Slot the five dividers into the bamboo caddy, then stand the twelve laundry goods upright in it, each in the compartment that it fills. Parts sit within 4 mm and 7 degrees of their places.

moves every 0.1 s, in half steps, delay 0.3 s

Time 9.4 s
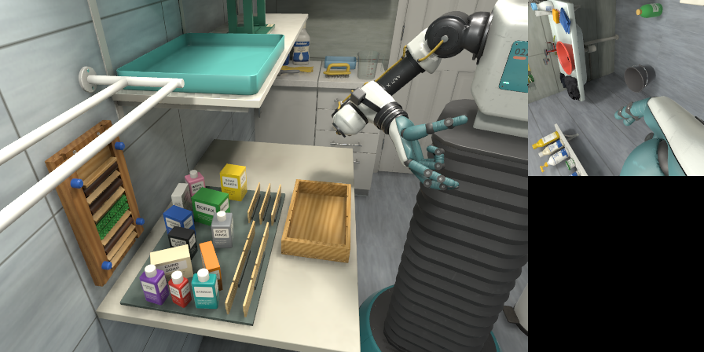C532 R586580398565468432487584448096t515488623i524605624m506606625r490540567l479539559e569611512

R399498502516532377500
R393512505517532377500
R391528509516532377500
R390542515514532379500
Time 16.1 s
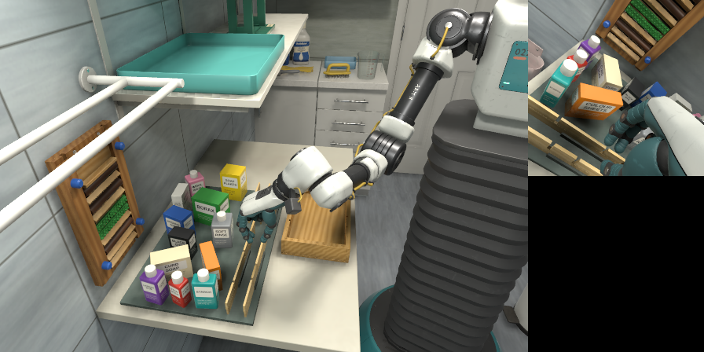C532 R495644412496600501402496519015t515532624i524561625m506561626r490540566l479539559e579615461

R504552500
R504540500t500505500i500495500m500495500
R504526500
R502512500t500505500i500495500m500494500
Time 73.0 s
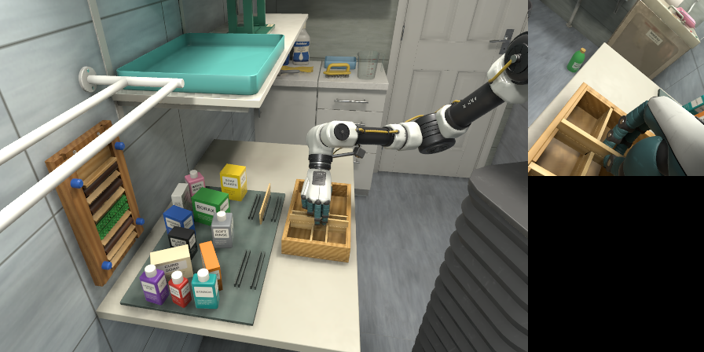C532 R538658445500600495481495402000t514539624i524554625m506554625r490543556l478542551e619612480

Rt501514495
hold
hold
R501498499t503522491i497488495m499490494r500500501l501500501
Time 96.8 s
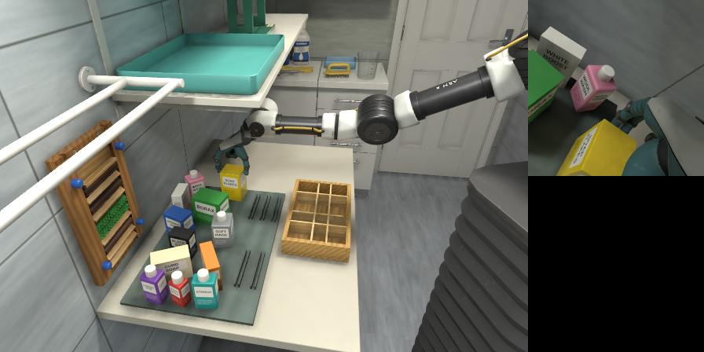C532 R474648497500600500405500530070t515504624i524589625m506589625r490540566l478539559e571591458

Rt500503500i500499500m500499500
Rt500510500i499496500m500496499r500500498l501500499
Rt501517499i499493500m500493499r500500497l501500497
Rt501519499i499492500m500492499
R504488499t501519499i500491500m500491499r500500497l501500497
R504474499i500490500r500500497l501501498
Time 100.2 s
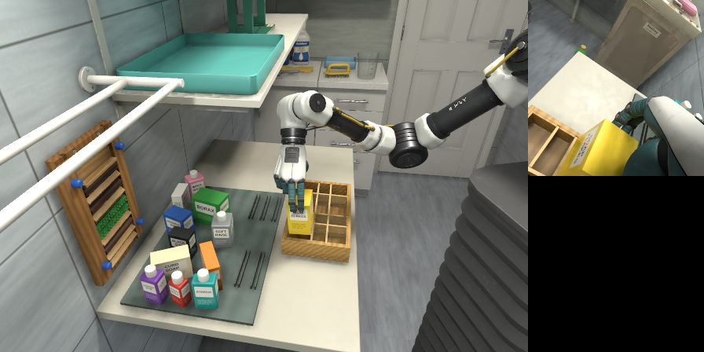C532 R522635438509599505479507402062t515508624i524585625m506585625r490543556l478542551e594611463

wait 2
R500502497
R499510499500498500500
R500512497
R500506497
R499502496501500501500
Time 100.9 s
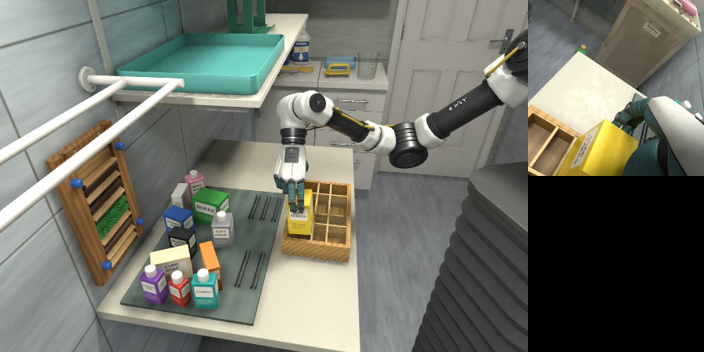C532 R522635438509599505479507402062t515508625i524585625m506585625r490543556l478542551e594611463

R498500494
R498500494
R499502496499500501500
R503506500495500507500
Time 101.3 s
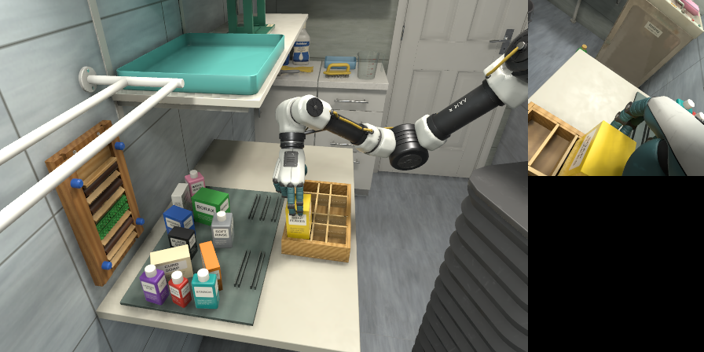C532 R521637438509599505480507402062t514508625i524585625m506585625r490543556l478542551e594612461

R508510503495500510500
R510508505495500507500
R505506503497500503500
hold
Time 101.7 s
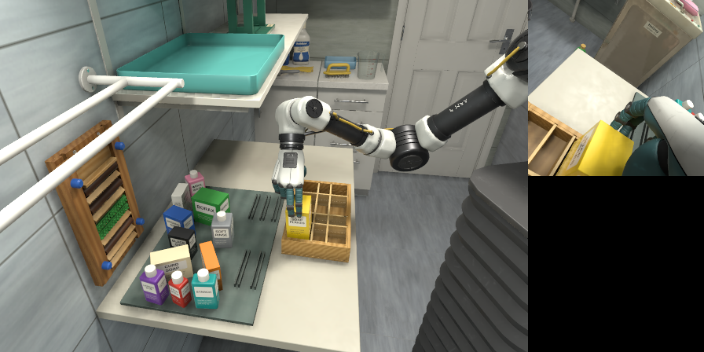C532 R521638437508600505480506402062t515508625i524585625m506585625r490543556l478542551e594612461

R500506500
hold
R501496501
R501480501
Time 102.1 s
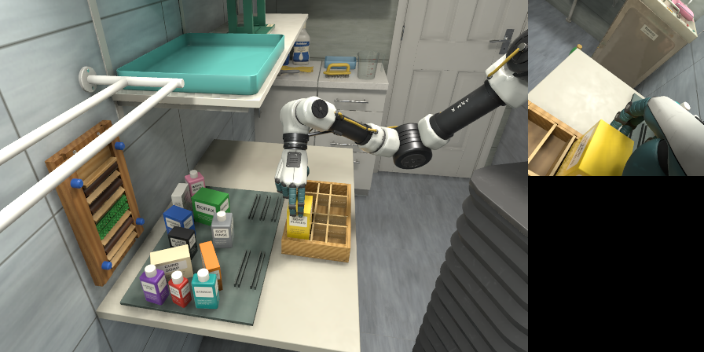C532 R522638438504600503480504402062t515508625i524585625m507585625r490543556l478542551e596613464

R501472501
hold
R502486496
hold
hold
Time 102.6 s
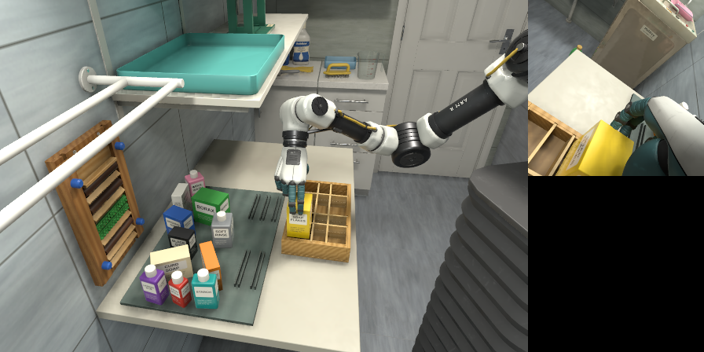C532 R522636438505600503480504402062t515508625i524585625m506585625r490543556l478542551e596612465

R500496500496500493500
R497496500494500487500
R497500500495500488500
R499502499
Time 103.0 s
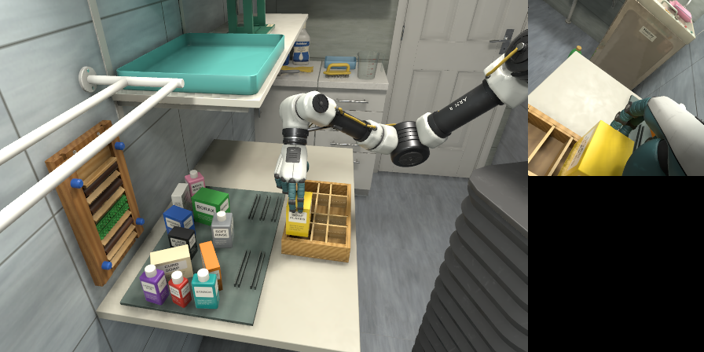C532 R522635438504600503480504402062t514508625i524585625m506585625r490543556l478542551e596612465

R500502497t502519498
R500500494
R498500494499500501500
R498500494498500504500
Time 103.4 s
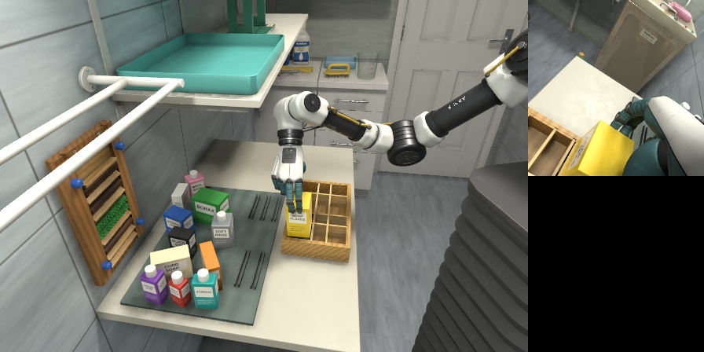C532 R521636438511599500480502402062t514508625i524585625m506585625r490543556l478542551e593610464

R501502499497500505500
R510504502495500510500
R511502503
hold
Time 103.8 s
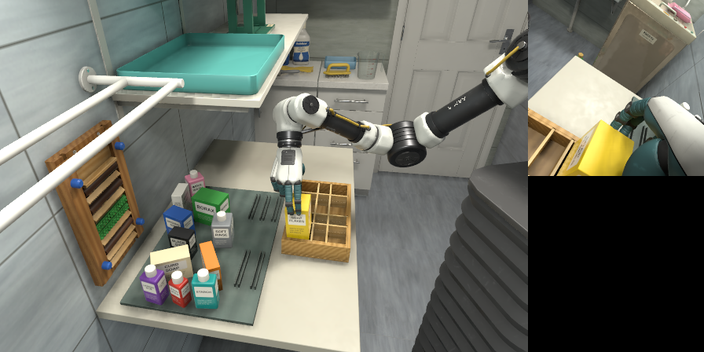C532 R520637438510599499480501402062t515508624i524585625m506585625r490543556l478542551e593611463

hold
hold
R507508499497502505500
R511522503494502508500
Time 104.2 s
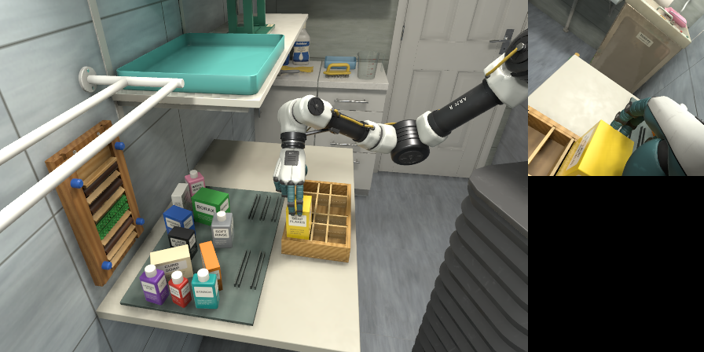C532 R521638438506600497480498402062t515508624i524585625m506585625r490543556l478542551e596611466

R514534504
R507534502
R503528497
R501522499t501514499i500493500m500493499
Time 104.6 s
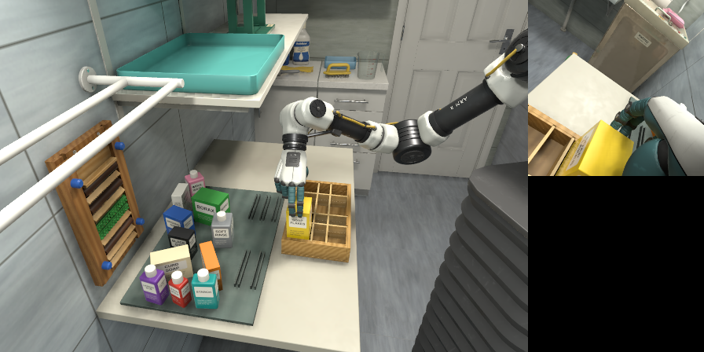C532 R522640439503600495479496402062t515508624i524585625m506585625r490543556l478542551e599612468

R501512499t500505500i500498500m500498500
R503506497t500499500i500501500m500501500
R503500497t500497500i500503500m500503500
Rt500495500i500505500m500505500
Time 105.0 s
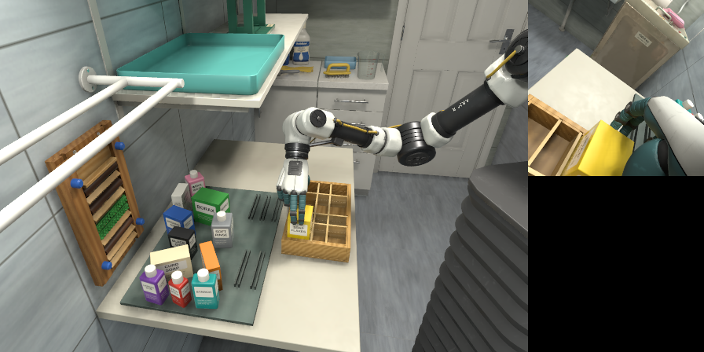C532 R522647439502600494479495402062t515508624i524585625m506585625r490543556l478542551e601613468

Rt500495500i500506500m500505500r500498504l500499504
Rt500497500i500504500l500499503
Ri500501500r500498507l501498506
R501486499t500501500r500500504l501499503
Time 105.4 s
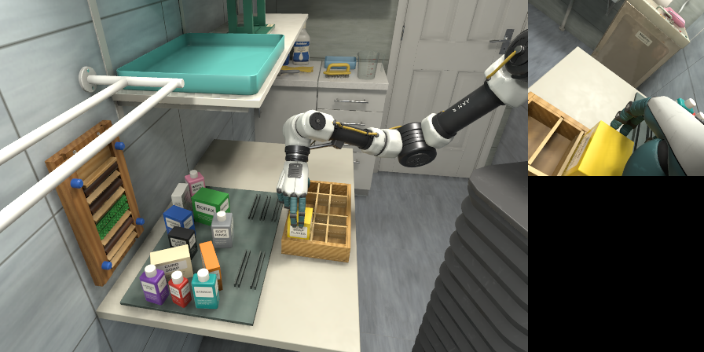C532 R523648439502600494479495402069t515504624i524588625m507588626r490543556l478542551e601614467

R501468499r500500504l500500503
R499446499t500512500i500488500m500488500r500499504l500500503
R493436495501502501500i500487500
R478444490504510502500t500511500i500488500m500488500l501499502
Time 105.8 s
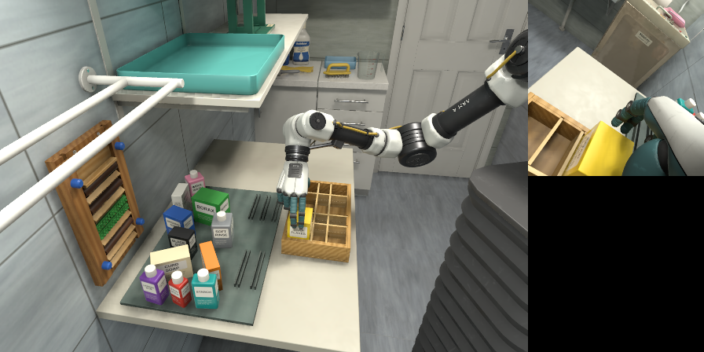C532 R523647439502600494479495402075t515502624i524592625m507591626r490541562l478539556e601613467

R457466479507518502500t500508500
R432492469508526500500t500503500i500496500m500496500
R410512459510536502500t500502500
R392518451508544506500
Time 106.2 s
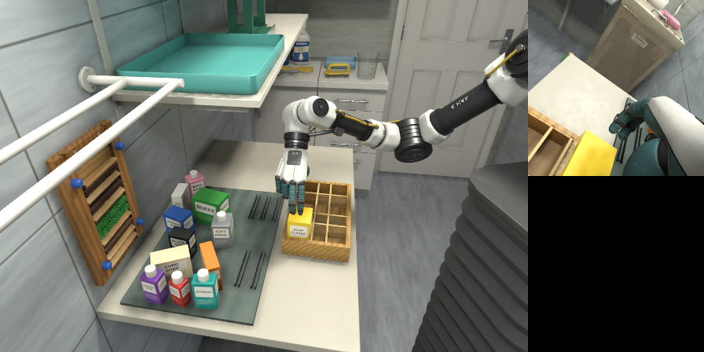C532 R521637438501600495477495403052t515513624i524579625m507580626r490540566l478539559e599611469

R385518447508550509500t501507499i499496500m500496499r500501498l500500499
R383514444506554510500t500502500i500499500m500498500r500501500l500501500
R384512440506556510500i500501500m500501500
R390508434511560512500i500502500m500502500r500500501l500500501
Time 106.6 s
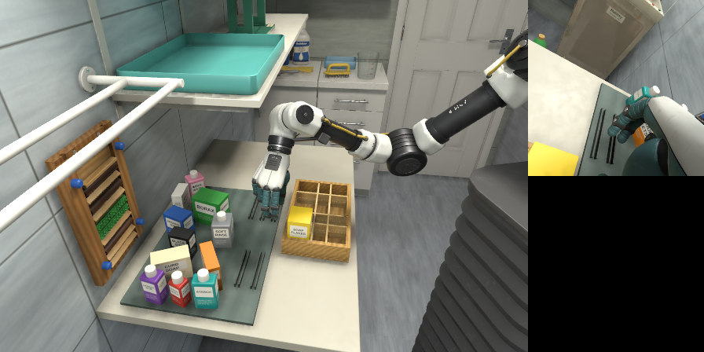C532 R505638432500600500456500410044t515516625i524575625m506576626r490540566l479539560e588612452

R399502429515564514500
R416500427518562514500
R436504434518554514500l501500500
R458514449515540511500
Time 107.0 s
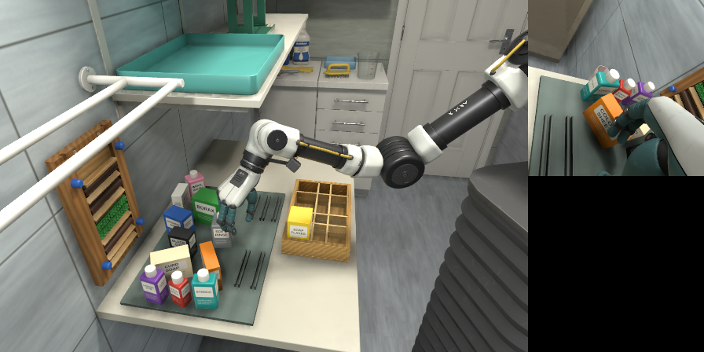C532 R482641421496600505427501432041t515519624i524575625m507575625r490541566l478539560e578606432

R475526469512524508500
R491526487507512505500
R499516496
hold
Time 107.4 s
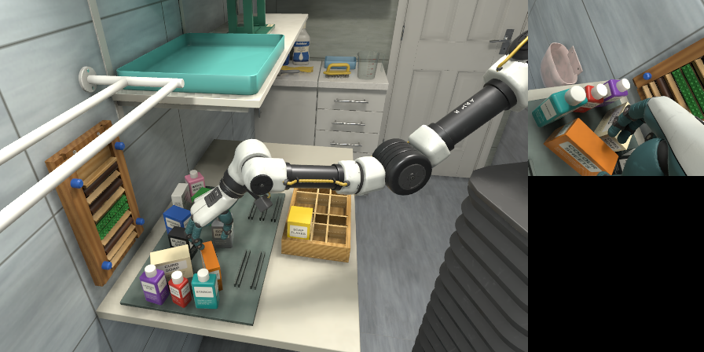C532 R468643409493598517408500462042t515519625i524575625m506575625r490540566l479539560e572598415

hold
hold
R502508496
R502520496
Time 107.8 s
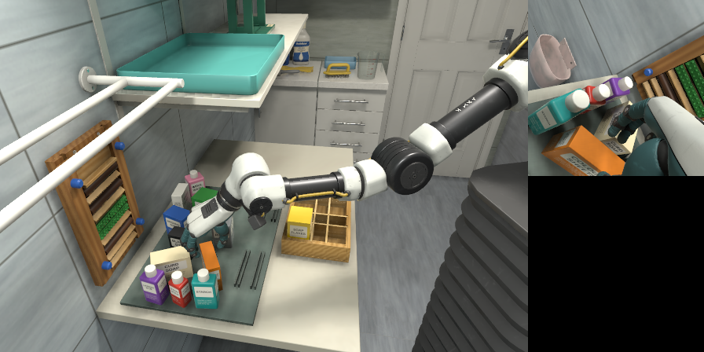C532 R467647408493598521406500467042t515519625i524575625m506575625r490540566l479539560e572596412

R503530497
R501528499t500505500i500495500m500495500
R503522500
R503510500t500505500i500495500m500495500
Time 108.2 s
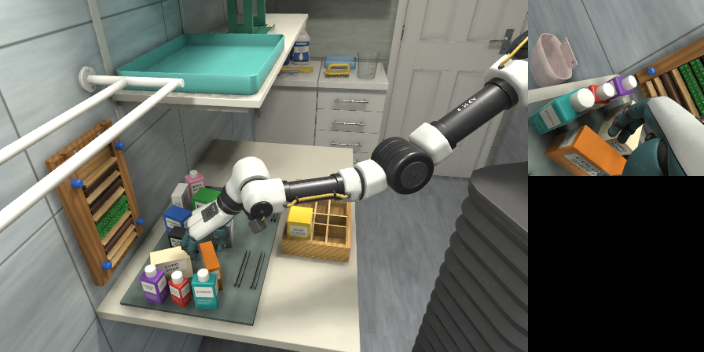C532 R467650407492598521406500466042t515519625i524575625m506575625r490540566l479539560e571596412

R503502500t500505500i500495500m500495500
Rt500504500i500495500m500495500
Rt500500499i500495500m500495500
Rt500504499i500498499m500499499
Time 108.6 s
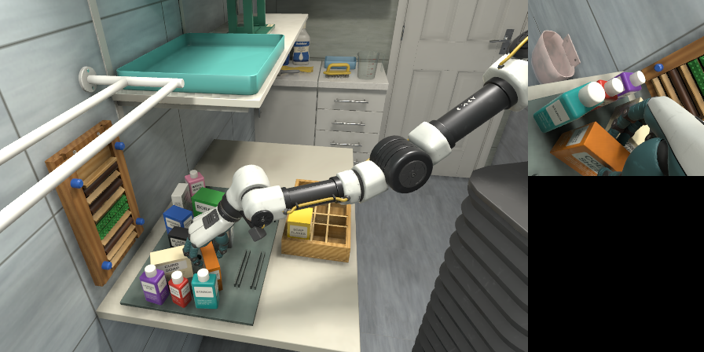C532 R467654408492598520406500466032t515523625i523570625m506570625r490540566l479539560e571595412

Rt501511497i500497498m500497498r500500498l500500498
Rt502519495i499495498m499495497r500500497
R503496497t502518495i499493498m499493497l501500497
R503488497t501516496r500500497
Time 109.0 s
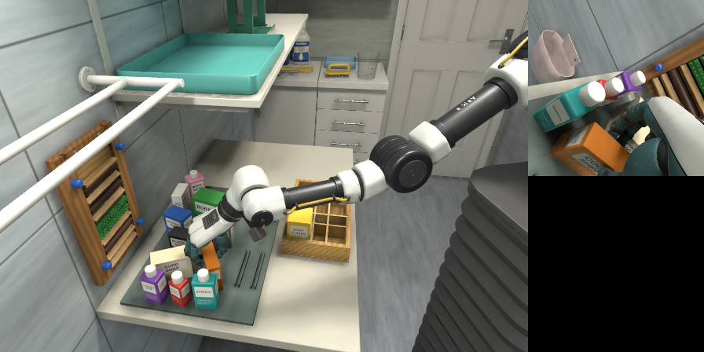C532 R466654408492598521406500466028t515524624i524567625m507567625r490540566l479539560e571595413

R503474497i499491498r500500497l501501497
R506450500
R514426506500498500500r500500497l500500498
R530412516500494500500i499492498l500500498
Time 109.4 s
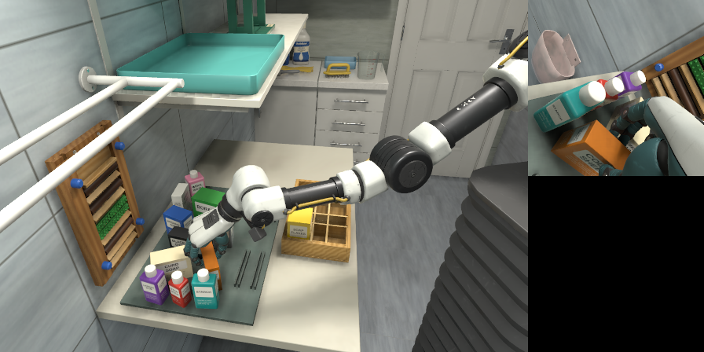C532 R467654408492598521406500466026t515527624i524568625m506568625r490540563l479539557e571595412

R551414530500490500500m500493498r500501497l500500498
R566420541500488500500
R579424556501490501500r500501498l500501498
R591426566501492501500
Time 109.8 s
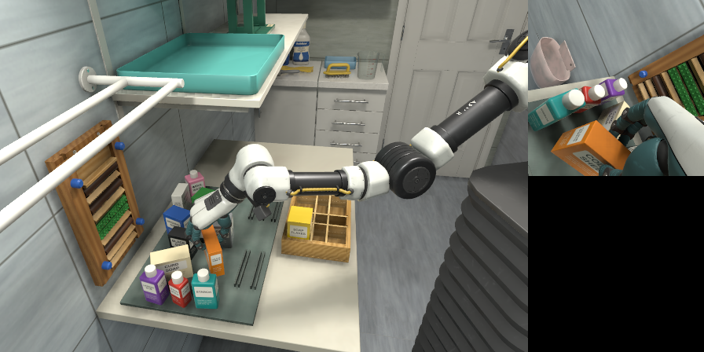C532 R470641410492598520407499464026t515527624i524567625m506567624r490540560l479540554e574599413

R599440578501504501500r500501498
R601454587500516503500
R601472592500532503500
R601482598501540504500
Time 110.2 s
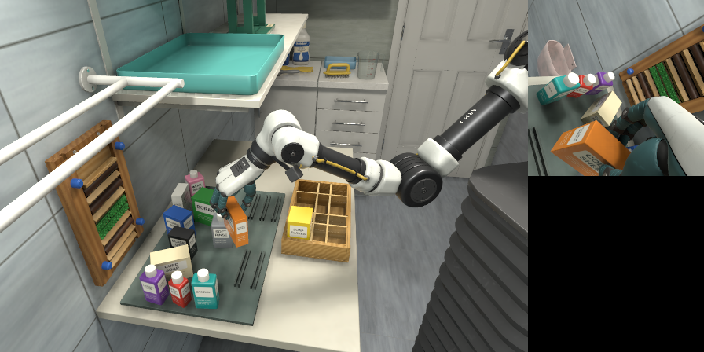C532 R485627421489597520409498459026t515527624i523567625m506567625r490541557l478541552e582610420

R601488598502542506500
R602490597502540506500
R608494594502536506500
R611502589502532506500
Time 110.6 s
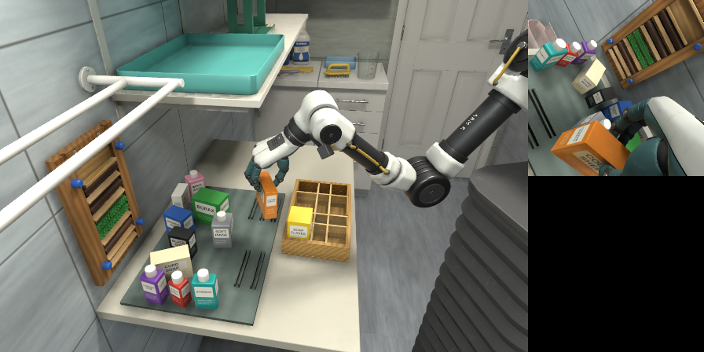C532 R504622439490597522403495478026t515527624i523567625m506567625r490542556l478541551e595620432

R613520579502530506500
R611538564504530504500
R599558548503528503500
R583570536503524503500
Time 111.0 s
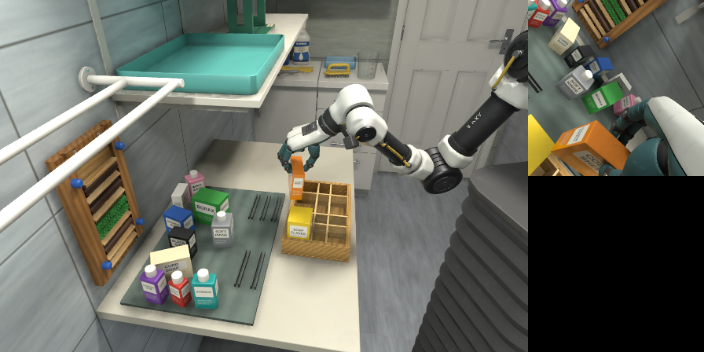C532 R524622457491596526400490500026t515527624i523567625m506567625r490542556l478541551e613624452

R554566522501516501500
R531554510501510499500
R510532502
hold
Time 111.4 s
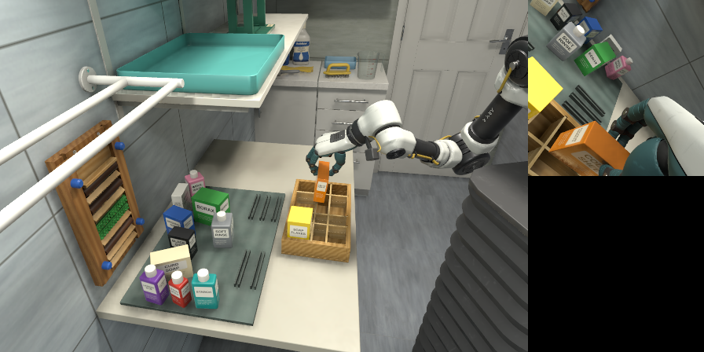C532 R543634467493596528402487517026t515527624i523567625m506567625r490542556l478541551e638622469

hold
hold
hold
hold
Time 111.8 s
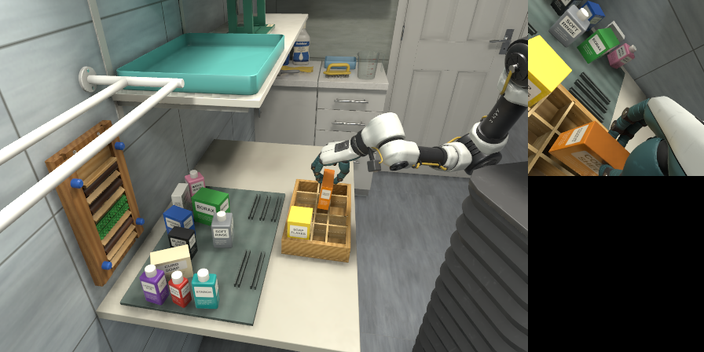C532 R545640468494596529403488520026t515527624i523567625m506567625r490542556l478541551e645621469

hold
R496498496
hold
Rt500515496r499501499l500501499
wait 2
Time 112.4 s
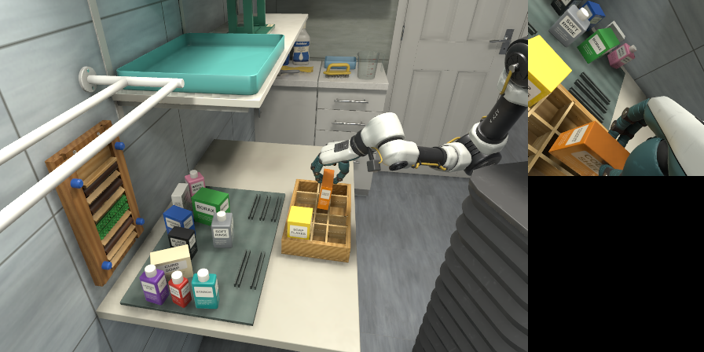C532 R545640468494596529403488520026t515527624i523567625m506567625r490542556l478541551e645622468

R500502497504498504500
R502508496507498507500
R503512495
R502508496503500503500
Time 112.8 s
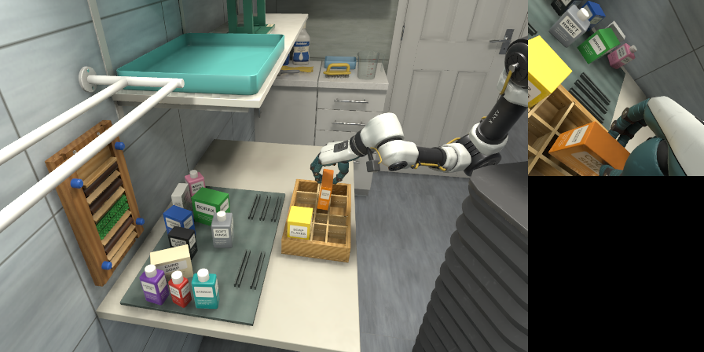C532 R545640468494596529403488520026t515527624i523567625m506568625r489543556l478542551e644622468

R500504494
R500502494
R502500490
R503500492497500497500
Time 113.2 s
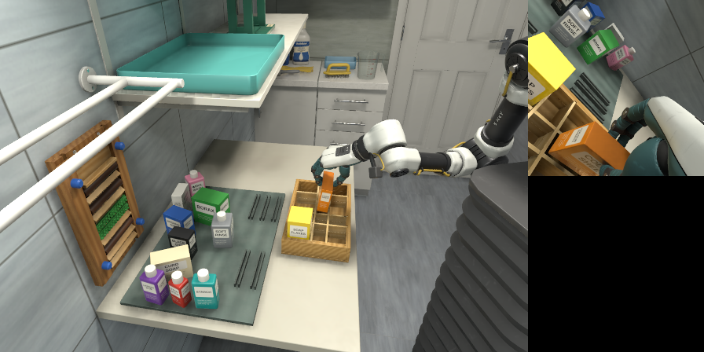C532 R545642467491594532403484519026t515527624i523567625m506568625r489543556l478542551e647623465

R496504496496500493500
R491506502494500490500
R491504502495500491500
R496498501
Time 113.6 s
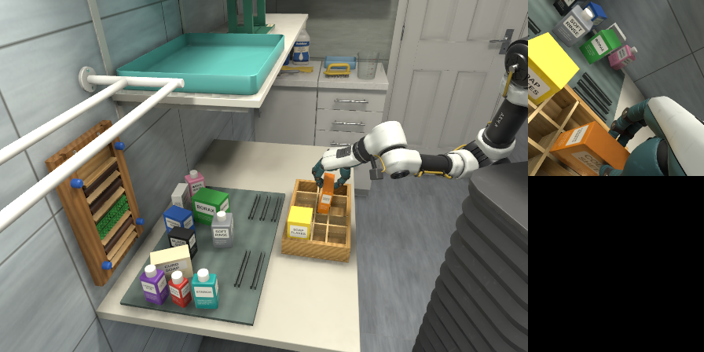C532 R546643466492595531403485519026t515527624i523567625m506568625r489543556l478542551e648624463

hold
hold
hold
hold
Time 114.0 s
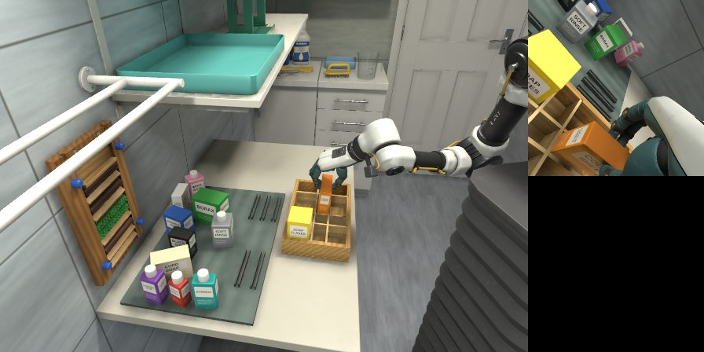C532 R544644467496596528402490520026t515527624i523567625m506568625r489543556l478542551e645623466

R496510501496500493500
R491522505492500488500
R491534505494500490500
R493536501
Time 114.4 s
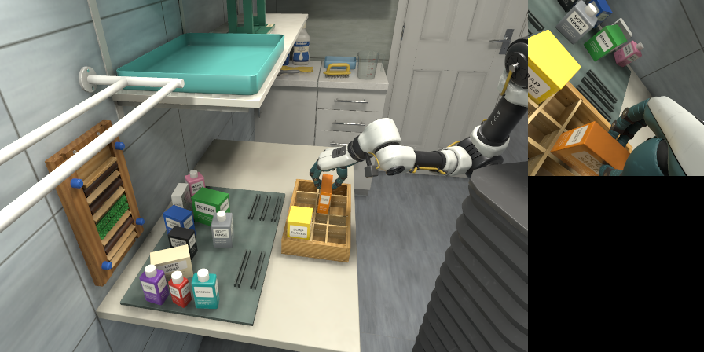C532 R544644467496596528402490519026t515527624i523567625m506568625r489543556l478542551e645623466

R497532497
R500522497t501511498i499494499m500494498
R501512499t500504499i500498499m500498499
R499506499t500499500i500501500m500501500
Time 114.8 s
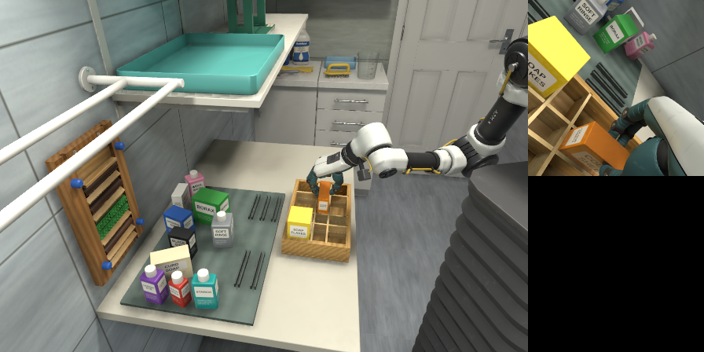C532 R543651468502597525402497520026t515527624i523567625m506568625r489543556l478542551e643622467

R499502499t500497500i500503500m500503500
Rt500497500i500504500m500504500
hold
Rt500498500m500502500r500499501l500499501
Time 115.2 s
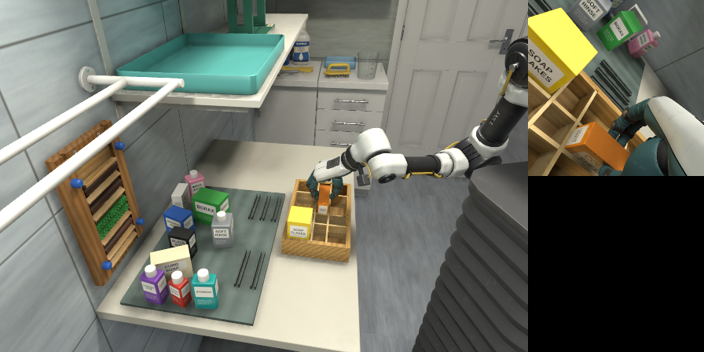C532 R543654468501597525402496520029t515525624i524568625m506569625r489543556l478542551e644623465

Rt500498500i500501500m500501500r500499502
R500486497m500501500r500500505l501498505
R499464499i500501500r500499504l501499504
R492442497499498499500t500488500i500512500m500512500r500499507l501499506
R480428496497498500500t500476500i500524500m500524500
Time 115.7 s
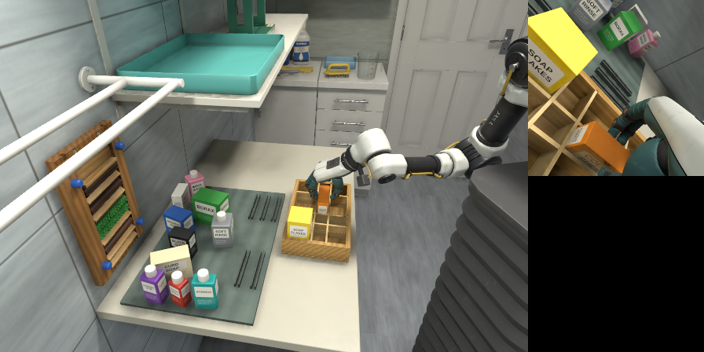C532 R543654468501597525402496520035t515522624i524572625m506572625r490542556l478541551e644623465

R455434495493496498500t501472500i500528500m500531500r500499505l501499504
R420450491489492497500t501479499m500522500r500500502
R394470490486486496500t500488498
R382482488485484498500t500495499i500504499
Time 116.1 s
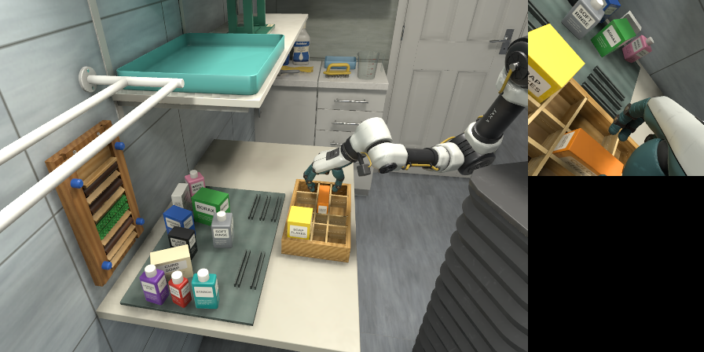C532 R542645468501597524402497519058t514511624i524584625m506584625r490541564l478540558e640621470

R396488491487484501500
R420490494491486502500
R453492496497490503500
R482494498
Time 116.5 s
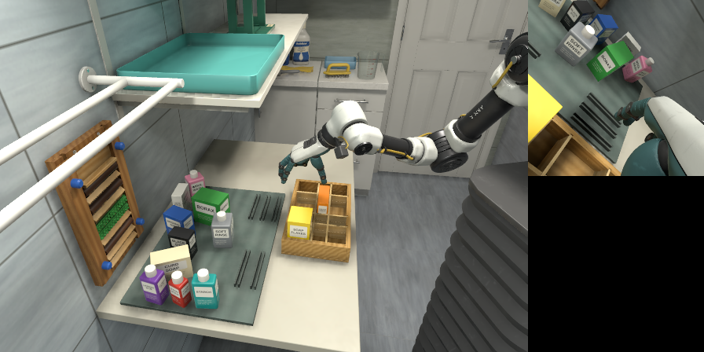C532 R524638466502599516401500512096t515489623i524603625m506606625r490540566l479539560e621620469

hold
R501496499
hold
hold
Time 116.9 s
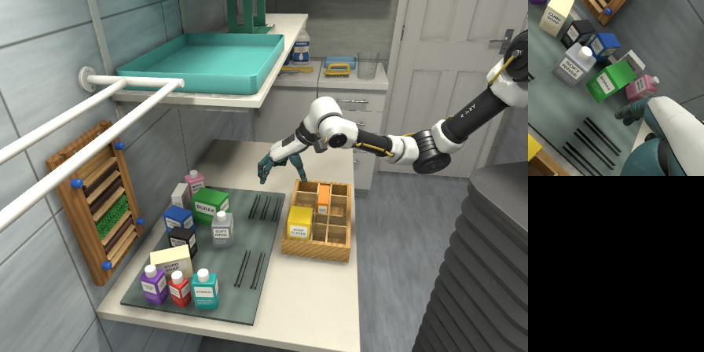C532 R513637466501599512400500505096t515488623i524605624m506606625r490541566l479539560e611618466

B502502502
B510507508
B521515517
B532523526
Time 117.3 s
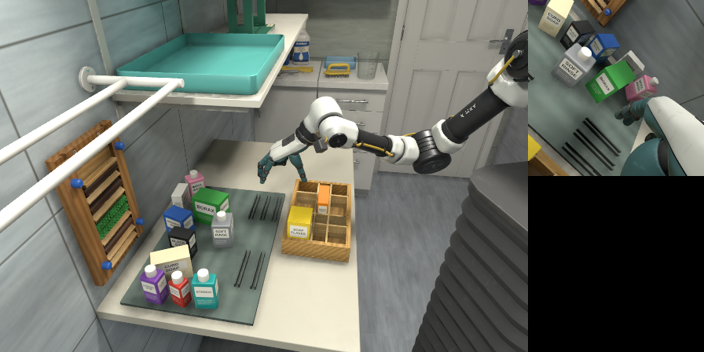C532 R513637466500599512400500505096t515488623i524605624m506606625r490541566l479539560e611618466

B539529532
B543531535
R500498497 B542531535
B537527531
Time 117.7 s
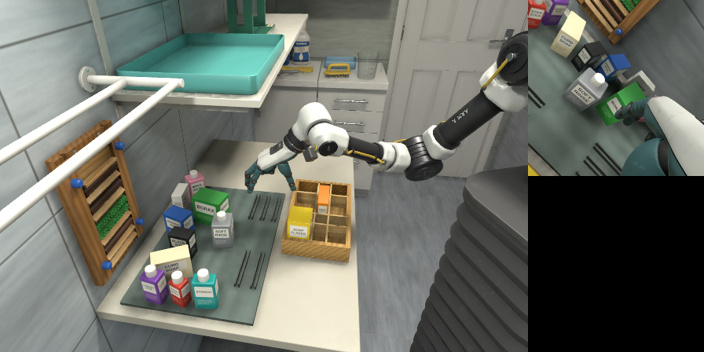C532 R501637451499599512400499499096t515488623i524605624m506606625r490541566l479539560e601619457

B529521524
R510494508498500501500 B519514516
hold
hold
